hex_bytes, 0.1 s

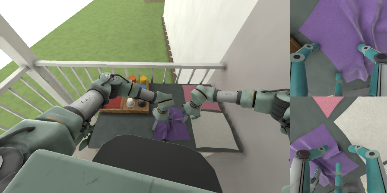R 277 654 343, 1 100 0, 32 0 -95, 59, tips 0 -38 146, 32 19 146, -32 19 146. L 93 690 330, -4 100 1, 100 4 -5, 114, tips 0 63 147, 57 -33 147, -57 -33 147. Base. Head 12 52. Camera 707, 0 79 62, 100 0 0

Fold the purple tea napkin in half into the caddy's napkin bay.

8008008008057F579393F8008008008008008008008008007FF81080080080080029B800800800800800800800800800800800800800800
